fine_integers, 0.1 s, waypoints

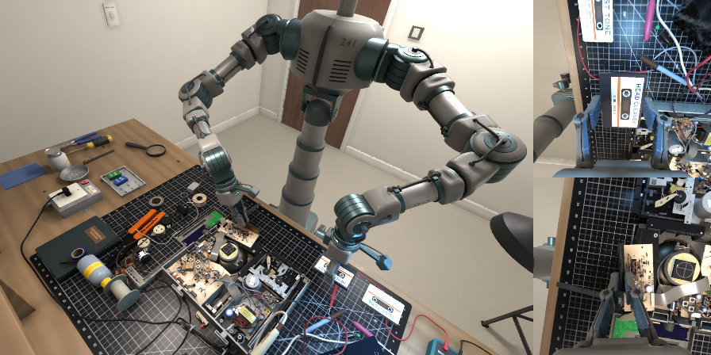R 465 -21 62, -4 42 -91, 100 7 0, 8. L 482 292 103, -5 8 -100, 99 -13 -6, 63. Base. Camera 915 268 710, -68 -34 -65, -52 85 10
46474,-2114,6224,-19008,-20464,-4118,796,48209,29151,10264,-22864,-20109,-288,6285,0,0,0

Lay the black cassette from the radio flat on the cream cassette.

46478,-2103,6232,-19017,-20342,-4136,544,47004,34279,9576,-22884,-20124,-250,5513,-3,0,1
